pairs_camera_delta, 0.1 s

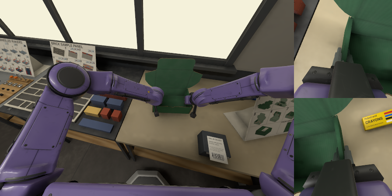R 273 28 710, 3 14 99, 100 3 -3, 13. L 43 20 717, 2 14 99, 100 4 -3, 13. Base. Head 2 50. Camera 1425, 0 -65 -76

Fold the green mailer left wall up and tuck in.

R: position x=+0 y=+0 z=+1 rotation rx=+0.1 ry=-0.1 rz=+0.1 grip=-9 | L: position x=+2 y=+0 z=+1 rotation rx=-0.1 ry=-0.1 rz=+0.0 grip=-9 | base forward=+1 left=+0 turn_left=+2.9 | head pan=+0.0 tilt=-0.1
